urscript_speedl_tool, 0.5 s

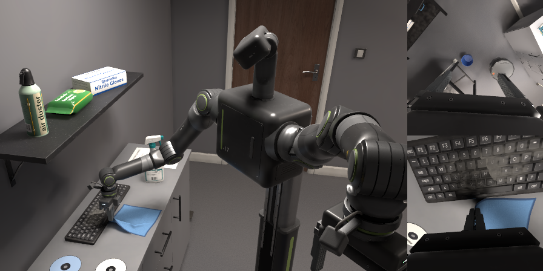R -397 1071 1313, -2 100 -4, 21 5 98, 2. L 222 442 383, 0 100 0, -57 0 82, 110. Camera 1920, 1 45 89, 100 -2 0

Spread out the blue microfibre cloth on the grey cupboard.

speedl(in_tool([0.003, 0.114, -0.081, 0.38, 0.00, 0.00]), a=5) # right
rq_move(254) # right
speedl(in_tool([-0.002, 0.001, -0.001, 0.00, 0.00, 0.00]), a=5) # left
rq_move(0) # left
